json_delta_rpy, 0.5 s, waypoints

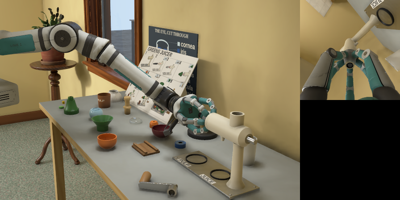R 412 -785 160, -31 -95 0, 94 -31 17, 27, tips 0 -22 146, 20 -6 147, 13 17 147, -13 18 146, -21 -7 146. Base. Camera -476 -1385 532, 70 66 -28, 69 -73 0

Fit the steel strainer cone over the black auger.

{"arm": {"position": {"x": -0.3, "y": -0.4, "z": 0.4}, "rotation": {"roll": 0.0, "pitch": 0.0, "yaw": 0.1}, "grip": 0.24, "thumb": {"thumb_x": 0.0, "thumb_y": -7.0, "thumb_z": 0.3}, "index": {"index_x": 6.9, "index_y": -2.6, "index_z": 0.3}, "middle": {"middle_x": 4.0, "middle_y": 5.6, "middle_z": 0.3}, "ring": {"ring_x": -3.8, "ring_y": 5.7, "ring_z": 0.3}, "little": {"little_x": -5.9, "little_y": -2.5, "little_z": 0.3}}}
